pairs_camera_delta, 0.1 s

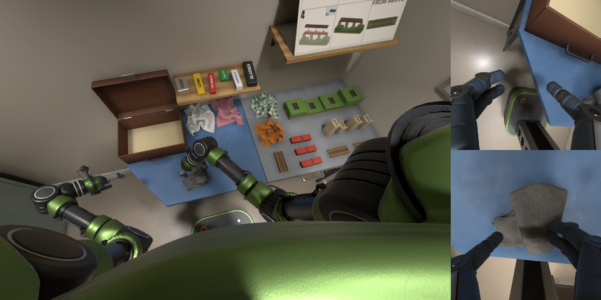R -151 108 901, -4 43 90, 92 -34 20, 65, tips 0 -42 146, 12 41 147, -12 41 147. L -499 137 834, 15 2 99, 87 -48 -12, 60, tips 0 39 145, 12 -38 147, -12 -38 146. Base. Camera 939, 0 -41 -91

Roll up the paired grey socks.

R: position x=+13 y=-10 z=-8 rotation rx=-3.7 ry=-7.8 rz=+4.6 grip=+8 thumb thumb_x=+0 thumb_y=-5 thumb_z=+0 index index_x=+0 index_y=+5 index_z=+0 middle middle_x=+0 middle_y=+5 middle_z=+0 | L: position x=+0 y=+0 z=+0 grip=+1 thumb thumb_x=+0 thumb_y=+0 thumb_z=+0 index index_x=+0 index_y=+0 index_z=+0 middle middle_x=+0 middle_y=+0 middle_z=+0
